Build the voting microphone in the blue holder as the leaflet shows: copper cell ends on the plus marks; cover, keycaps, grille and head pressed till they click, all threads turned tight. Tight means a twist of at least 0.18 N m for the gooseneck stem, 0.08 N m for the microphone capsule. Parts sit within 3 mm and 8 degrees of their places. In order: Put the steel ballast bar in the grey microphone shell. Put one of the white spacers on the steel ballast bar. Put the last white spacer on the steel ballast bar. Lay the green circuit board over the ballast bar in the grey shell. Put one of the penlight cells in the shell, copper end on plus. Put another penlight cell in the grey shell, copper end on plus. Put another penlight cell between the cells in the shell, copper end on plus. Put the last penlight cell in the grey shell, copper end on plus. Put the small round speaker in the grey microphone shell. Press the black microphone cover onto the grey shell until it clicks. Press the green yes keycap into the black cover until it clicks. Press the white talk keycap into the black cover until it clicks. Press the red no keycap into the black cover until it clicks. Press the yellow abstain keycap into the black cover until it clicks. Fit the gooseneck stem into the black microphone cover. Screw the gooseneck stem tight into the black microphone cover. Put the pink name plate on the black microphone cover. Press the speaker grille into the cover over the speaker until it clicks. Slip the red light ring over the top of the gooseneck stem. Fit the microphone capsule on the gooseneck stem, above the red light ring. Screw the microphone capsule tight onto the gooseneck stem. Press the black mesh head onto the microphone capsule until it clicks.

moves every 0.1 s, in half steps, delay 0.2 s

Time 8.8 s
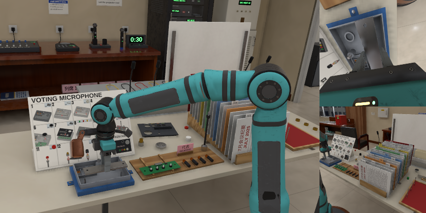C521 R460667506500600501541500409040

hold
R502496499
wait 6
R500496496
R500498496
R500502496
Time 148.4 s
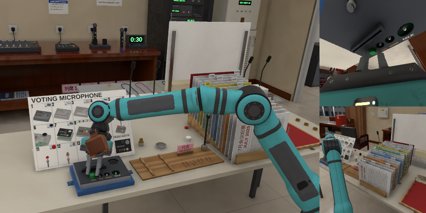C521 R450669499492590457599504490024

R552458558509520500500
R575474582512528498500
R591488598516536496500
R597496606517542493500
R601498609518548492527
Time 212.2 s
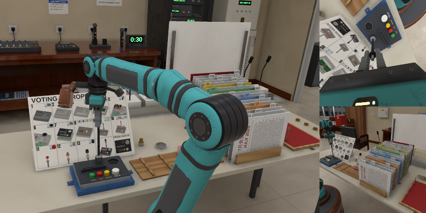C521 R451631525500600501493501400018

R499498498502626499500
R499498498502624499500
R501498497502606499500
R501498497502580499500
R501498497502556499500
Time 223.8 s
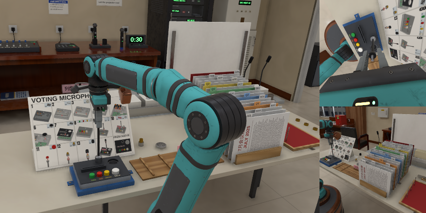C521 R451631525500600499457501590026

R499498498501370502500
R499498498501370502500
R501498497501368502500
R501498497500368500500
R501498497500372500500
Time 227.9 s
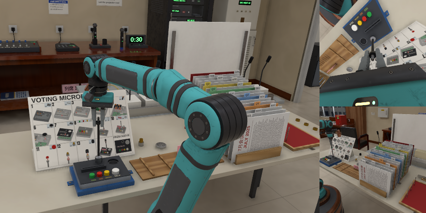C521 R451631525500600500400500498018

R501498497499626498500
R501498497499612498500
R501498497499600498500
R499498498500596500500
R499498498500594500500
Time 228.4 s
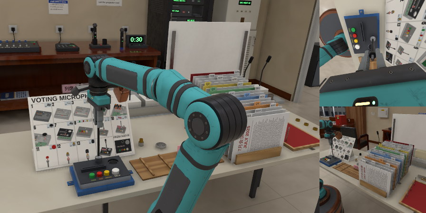C521 R451631525500600499446501584018

R501498497500594500500
R502498499500594500500
R502498499500594500500
R499498498500582500500
R499500498500550500500
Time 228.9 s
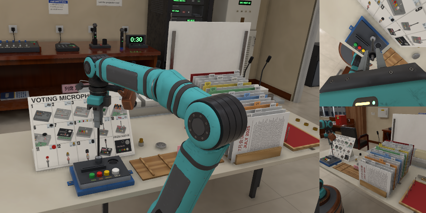C521 R451631525500600500518500598019

hold
hold
hold
R501498497500502500510
R501498497500502500509
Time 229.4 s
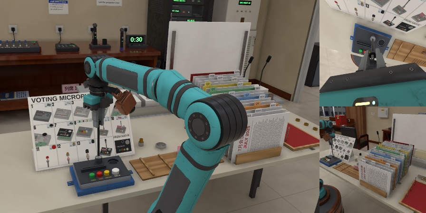C521 R451631525500600500558500581018

hold
hold
R500494500
R500480500
R500458500
R501432497
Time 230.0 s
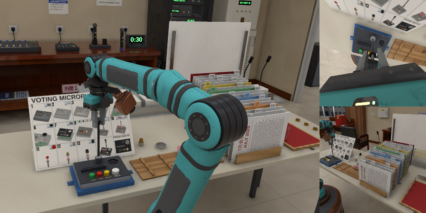C521 R452631525500600500559501581027

R508412498500496500500
R530402501500484500500
R558412507500472500500
R593444511500456500500
R616478516499446498500
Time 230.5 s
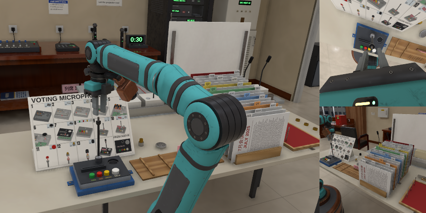C521 R453616525500600500556501583027

R625498520499438498500
R623504524502434499540
R619508526502428499540
R617512529503426496540
R613516536503424496540
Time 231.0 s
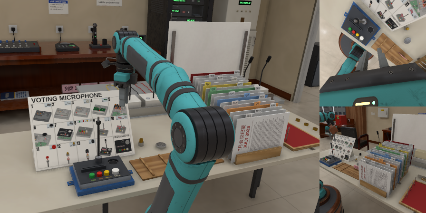C521 R477609529499600499517502599031

R612520541503420496538
R610524547502416499500
R610530554501414497500
R607536558502412499500
R605546566504408498500
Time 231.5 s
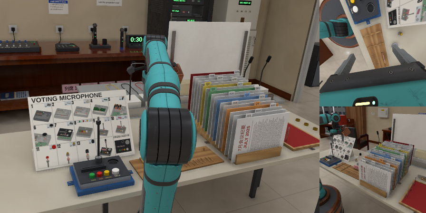C521 R503613537499600499456501590109

R605556570504404498500
R600570573501402497500
R594582571501404497500
R582598567502410499500
R572610556502414499500
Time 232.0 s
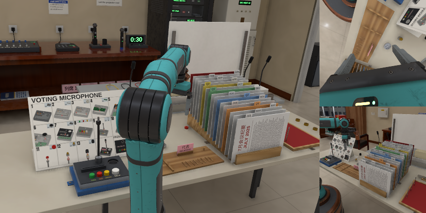C521 R526624553500600500407500537109

R556618544502424499500
R540622531502434499500
R524610519502450499500
R512592509500462500500
R505568504500478500500
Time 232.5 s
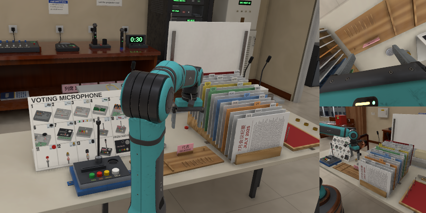C521 R542649565500600500404500473109

R502546499
R501524497502496499500
hold
R499500498
hold
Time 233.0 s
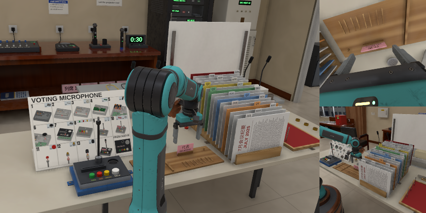C521 R543664567500600500410500457109

hold
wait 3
R498522496
R497542495
R498548496
R498536496
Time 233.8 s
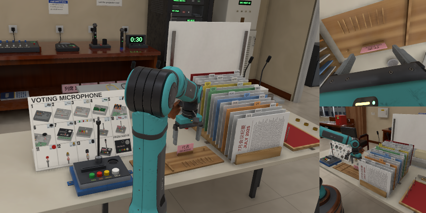C521 R543667566500600500410500456109

hold
R499506498500500500467
hold
hold
R499498498
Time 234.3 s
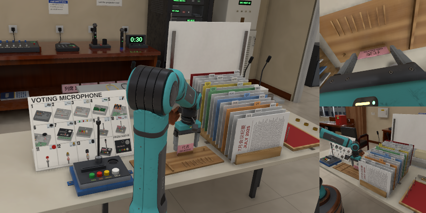C521 R543673566500600500410500456085

R499496498
R499482498
R499464498500500500490
R498436496
R496412497
R492386493502502499500
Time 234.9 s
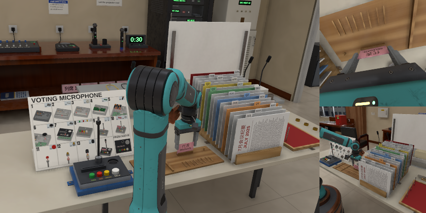C521 R543671566500600500410500456083

R483370489501502497500
R472360481
R460362477
R445368466501500497500
R433378457
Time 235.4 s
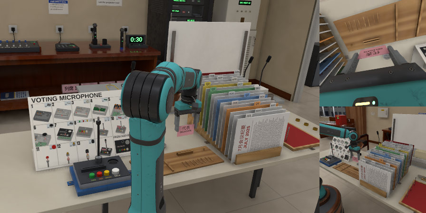C521 R540645565501600501410502457083

R416392448501502497500
R405406443
R392424436501502497500
R386440430
R384458427502500499500
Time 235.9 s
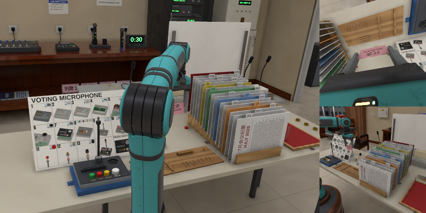C521 R524619555504600502410504457083

R386472430502500499500
R388484434
R394492435500502500500
R397498438500502500500
R400506439
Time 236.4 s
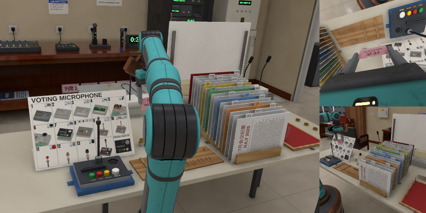C521 R498609540507600503410508458083

R401512440500500500500
R402524442500500500500
R405534443
R405548443500502500500
R405568443
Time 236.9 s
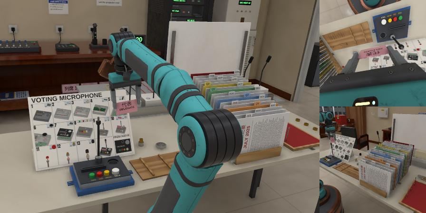C521 R476611526509600504409510459083

R408590445499502498500
R421612452
R436626462500500500500
R456630474500500500500
R472626481
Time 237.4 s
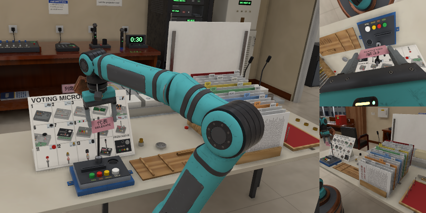C521 R455627514511599505409512460083

R485608490
R492586493
R498558496
R499536498502500499500
R499518498
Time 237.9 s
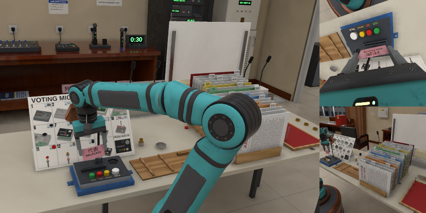C521 R449653510511599504409512460083

hold
hold
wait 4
R502500499
R502504499497500499500
R502508499
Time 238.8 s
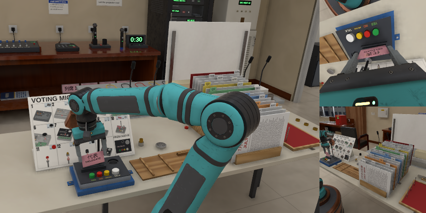C521 R449658510511599505409513460083

R502508499
R501504497
R500502496
R502500495
R502500495
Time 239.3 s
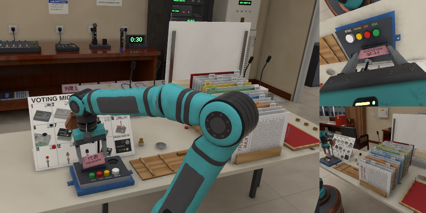C521 R449660510512599504409512460083

hold
hold
R501500497
R499502498
R497504499498500501500
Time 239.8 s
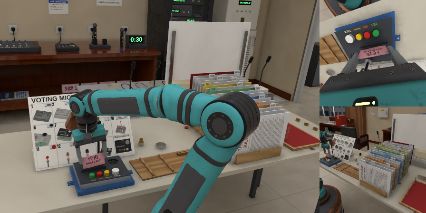C521 R449660510511599505409512460083

R496506497497500504500
R499506498497500506500
R501506497495500512500
R502506499496500514500
R502508499496500514500
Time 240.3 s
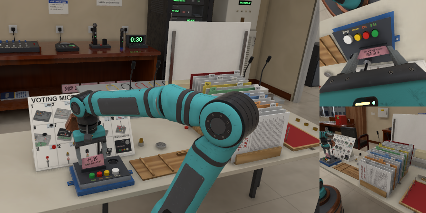C521 R449662510509600502409509460083

R503510501497500511500
R502510499497500506500
R502508499
hold
hold
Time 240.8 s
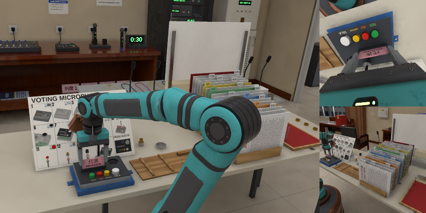C521 R449664510501600499409500459083

R502500499500500500512
hold
hold
R499500498
R499498498
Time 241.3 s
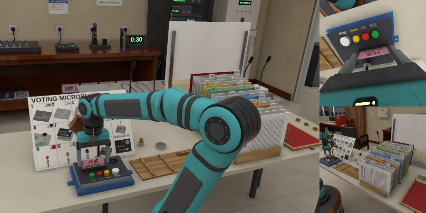C521 R449664510500600499409500459095

R499486498
R499470498
R499442498
R499420498
R500392500
R500374500
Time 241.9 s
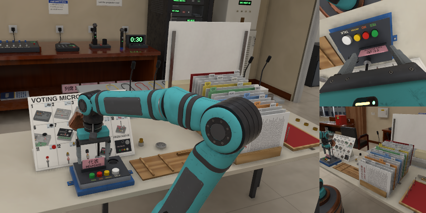C521 R449660510500600499409500459095

R502366517499504498500
R506370540499506498500
R513394577500510500500
R520424608500512500481
R527456629500514500500
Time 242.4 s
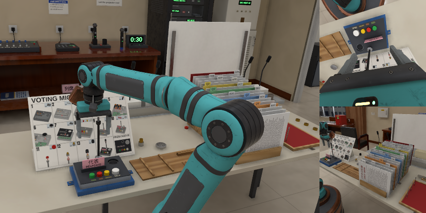C521 R450632513500600499408500461095

R535480638501516497500
R546496641501516497500
R557504637502518499500
R573510629502518499500
R586516619504520498500
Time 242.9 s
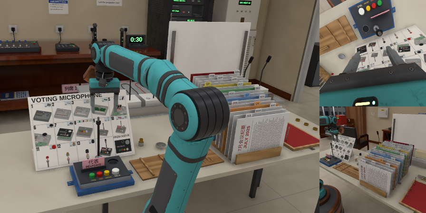C521 R455622537500600499405499470076

R601524604504520498500
R610532592504520498500
R619542576502518499500
R622550565501518497500
R623564553501518497500
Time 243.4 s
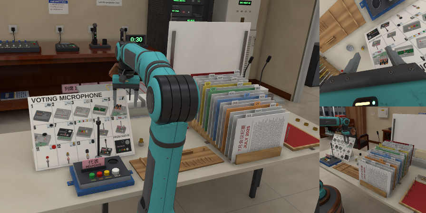C521 R475626567499600499401499486076

R620578544503518496500
R610594533502518499500
R597608527502516499500
R575618520501514497500
R555620513501512497500
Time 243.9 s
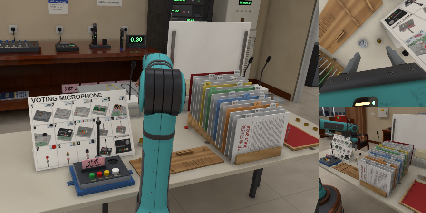C521 R502641579499600499400499501076

R534610508501510497500
R520594503
R509568500502504499500
R504544498
R501522497
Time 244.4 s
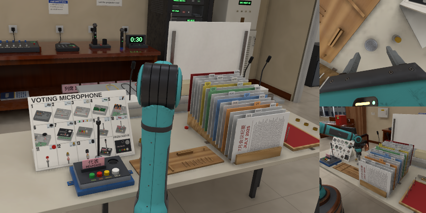C521 R514666583500600499400500510076

hold
hold
hold
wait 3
R502522499
R505542502
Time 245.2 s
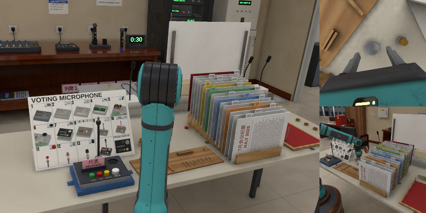C521 R514673583500600500401500511076

R505548502
R504534500
R501516497
R501506497500500500467
R499500498
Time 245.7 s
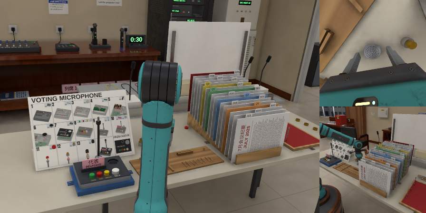C521 R515680583500600500401500511076

hold
hold
R499496498
R499482498
R499464498502502499490
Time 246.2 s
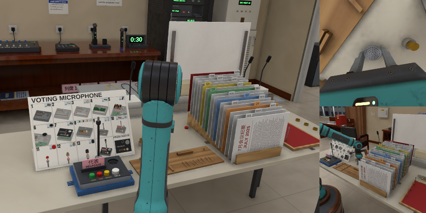C521 R515681583500600500401500511050

R497438495502504499500
R492414490500508500500
R481392478500512500500
R470380466500516500500
R454380445500520500500
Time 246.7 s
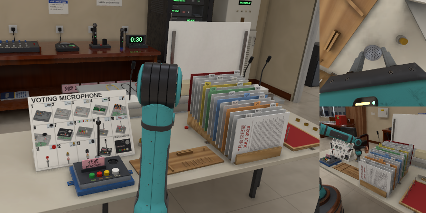C521 R514669582500600500401500514050

R442388432500522500500
R428408414498524501500
R418424406498524501500
R412444398498526501500
R408458395498526501500
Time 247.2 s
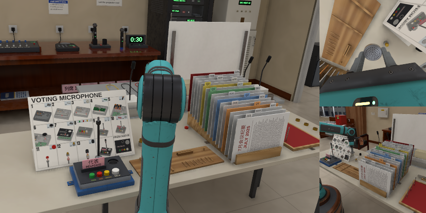C521 R502645568501600501405500530050

R406470392498526501500
R405482390498524501500
R405492390499522503500
R407504394499520503500
R419538407499518503500
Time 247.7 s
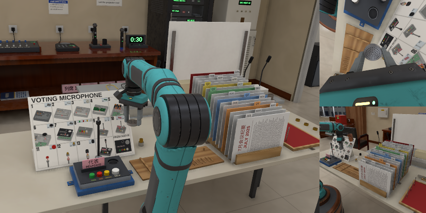C521 R481637544501600501413501549050

R435574424498516501500
R461606453
R480618477
R494610494
R499592498
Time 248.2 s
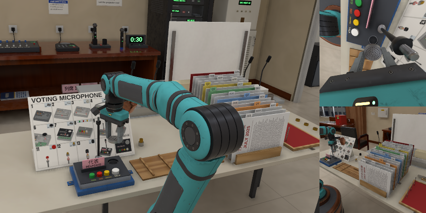C521 R466650527501600500419501559050

R500564500
R499542498
R499522498
hold
hold
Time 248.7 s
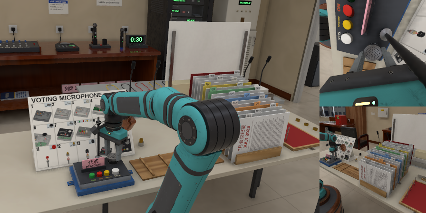C521 R466667527501600500419501559050

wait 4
R500500500
R500504500
R500510500
R500512500
R500512500
R499510498
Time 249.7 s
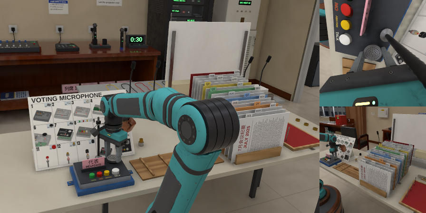C521 R466669527501600500419501559050

R501510497
R501512497
R501514497501502502500
hold
R499508498
